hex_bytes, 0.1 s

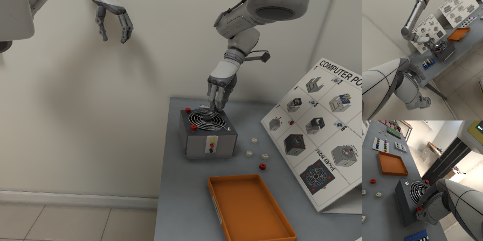R 148 325 666, -2 100 -4, -66 -4 -75, 12, tips 16 35 134, 25 63 134, 7 64 134, -12 47 60. L -224 168 837, 0 100 0, -100 0 10, 49, tips 13 -18 134, 25 -84 135, 6 -84 135, -11 -84 131. Base. Camera 438, 3 50 86, 100 -7 0

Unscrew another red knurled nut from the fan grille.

7FC8047FB7F07DBAA0D798007E58007FF80F7FF8008187FE80080080080080080080080080085F800800800800800800800800800800800800800800800
